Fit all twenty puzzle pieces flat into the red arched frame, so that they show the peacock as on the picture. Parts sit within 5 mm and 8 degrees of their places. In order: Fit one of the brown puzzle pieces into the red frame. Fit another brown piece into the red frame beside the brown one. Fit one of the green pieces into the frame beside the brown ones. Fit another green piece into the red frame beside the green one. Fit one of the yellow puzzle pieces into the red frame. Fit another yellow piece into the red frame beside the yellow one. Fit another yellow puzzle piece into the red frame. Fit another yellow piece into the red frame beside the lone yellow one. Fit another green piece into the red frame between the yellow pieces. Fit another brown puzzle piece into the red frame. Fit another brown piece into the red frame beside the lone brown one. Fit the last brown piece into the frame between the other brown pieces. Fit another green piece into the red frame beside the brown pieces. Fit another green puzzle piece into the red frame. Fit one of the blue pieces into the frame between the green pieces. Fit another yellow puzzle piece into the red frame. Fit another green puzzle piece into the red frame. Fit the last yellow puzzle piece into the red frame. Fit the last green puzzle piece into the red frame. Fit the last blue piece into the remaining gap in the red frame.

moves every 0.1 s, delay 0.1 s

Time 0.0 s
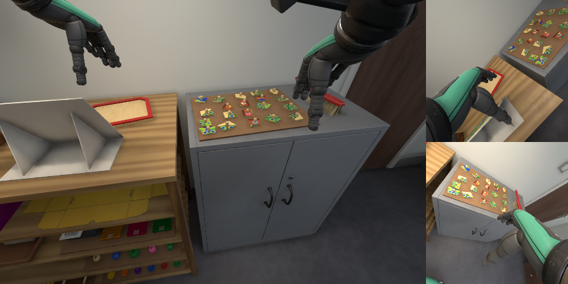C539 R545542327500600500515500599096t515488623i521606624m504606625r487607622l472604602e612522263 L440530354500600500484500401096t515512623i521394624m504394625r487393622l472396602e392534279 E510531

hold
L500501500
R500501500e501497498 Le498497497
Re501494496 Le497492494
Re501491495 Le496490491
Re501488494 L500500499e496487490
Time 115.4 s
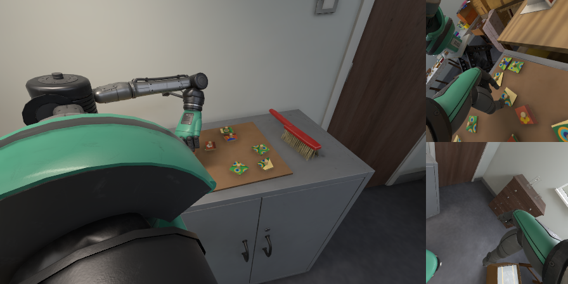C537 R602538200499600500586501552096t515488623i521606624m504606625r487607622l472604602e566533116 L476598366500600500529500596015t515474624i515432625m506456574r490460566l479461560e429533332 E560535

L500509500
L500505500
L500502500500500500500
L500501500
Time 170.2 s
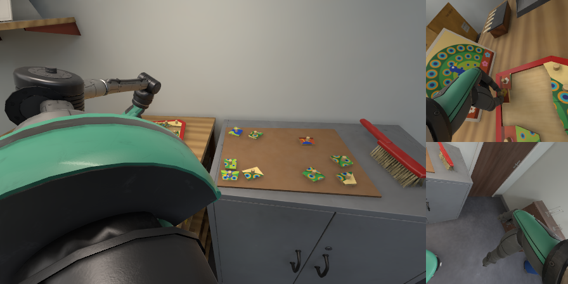C537 R603539200499600500586501552096t515488623i521606624m504606625r487607622l472604602e566534116 L418600401500600500593500538002t515467624i516444626m506456567r490459559l478460554e426529329 E560535

L501508500498500503500
L501509500
L500508500
L499506500
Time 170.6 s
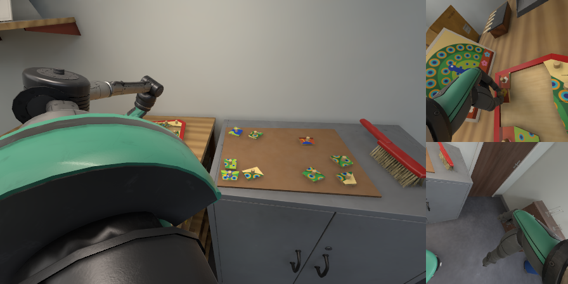C537 R603539200499600500586501552096t515488623i521606624m504606625r487607622l472604602e566534115 L419603401498600498593503538002t515467624i516444626m506456567r490459559l478460554e428530331 E560535

L499505499
L499504498
L498503498
L499502499
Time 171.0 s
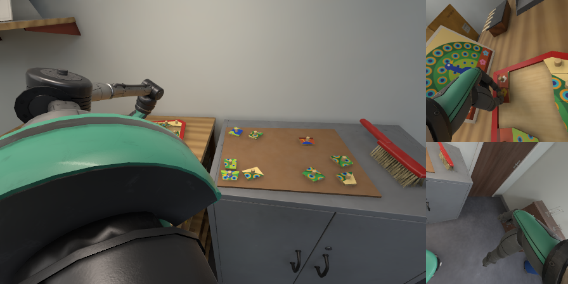C537 R603539200499600500586501552096t515488623i521606624m504606625r487607622l472604602e566534116 L418605400498600498593503538002t515467624i516444626m506456567r490459559l478460554e428530331 E560535

L500502499
hold
L500501500
hold
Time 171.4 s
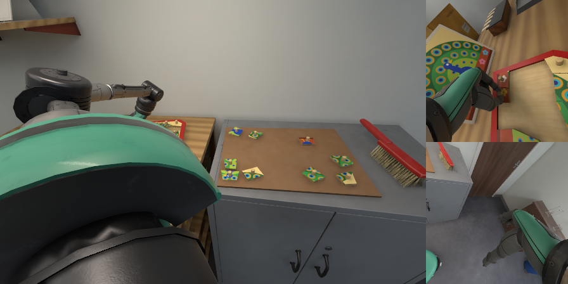C537 R603539200499600500586501552096t515488623i521606624m504606625r487607622l472604602e566534115 L418606400498600498593503538002t515467624i516444626m506456567r490459559l478460554e428530331 E560535

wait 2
Lt500497499i500503499
Lt501500500i500501500
Lt500501500i500499500
Lt500502500i500498500
Lt500502500i500497500
Lt500503500i500497500
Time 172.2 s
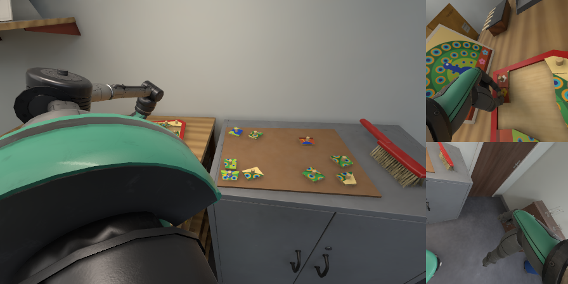C537 R603539200499600500586501552096t515488623i521606624m504606625r487607622l472604602e566534116 L418606400498600498593503538005t515469624i516442626m506456567r490459559l478460554e428530331 E560535

Lt500509500i499490500m500500502r500500502l500500502
Lt500511500m500501504
Lt500510500m500502504l500500503
Lt500504500m500501503r500500502
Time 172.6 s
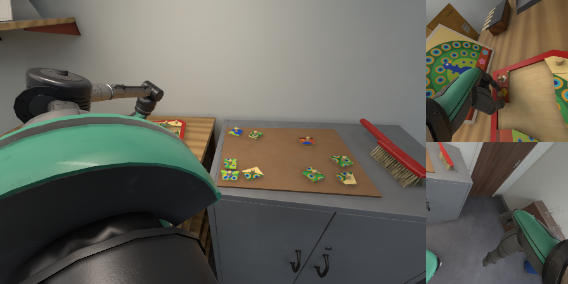C537 R603539200499600500586501552096t515488623i521606624m504606625r487607622l472604602e566534116 L418606400498600498593503538019t515479624i515433626m506457570r490459561l478460556e428530331 E560535

L500499500t500497500i500499499m500500502
Lt500495500m500499502r500500502l500500501
Lt500495500r500500502
Lm500499502r500500502l500500501
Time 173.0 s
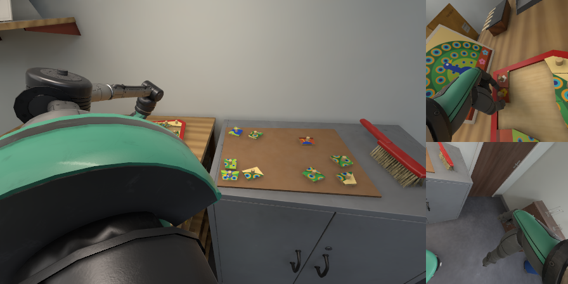C537 R603539200499600500586501552096t515488623i521606624m504606625r487607622l472604602e566534116 L418606400498600498593503538016t515475624i516432625m506457573r490459563l478460558e428530331 E560535

L500497500r500500502
L500494500
L501483500r500501501l501501501
L503468499500501500500
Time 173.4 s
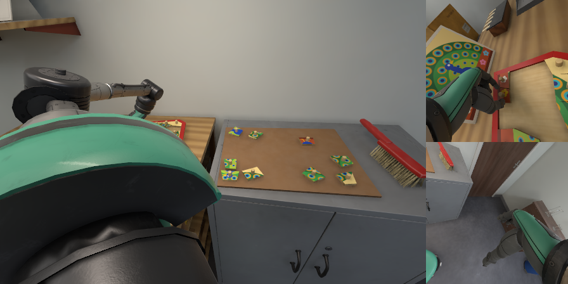C537 R603539200499600500586501552096t515488623i521606624m504606625r487607622l472604602e566534115 L418602400498600498593503538015t515474624i515432625m506457574r490459565l478460559e427529330 E560535

L514466498501508499500
L534478498501520498500
L549490497501528498500e491495490
L555497497500531499500e495498494
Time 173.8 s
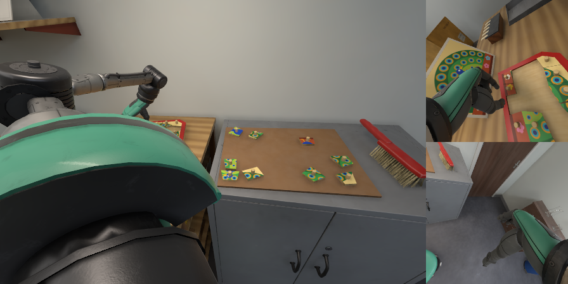C537 R603539200499600500586501552096t515488623i521606624m504606625r487607622l472604602e566534116 L431592399499600500599501513015t515474624i515432625m506457574r490460566l479461559e423526326 E560535

L556499497500531500500e499501499
L556500497500531500500e501500501
L556500497500531499500
L556501497500531499500
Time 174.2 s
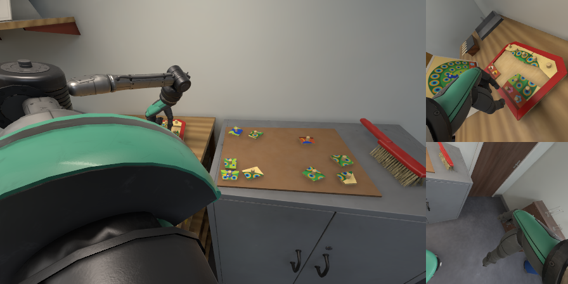C537 R602539200499600500586501552096t515488623i521606624m504606625r487607622l472604602e566534116 L456592398499600500594501466015t515474624i515432625m506457574r490460566l479461559e424525326 E560535

L556500497500531500500
L555500497500531500500
L555500497500532499500
L555500497500532499500
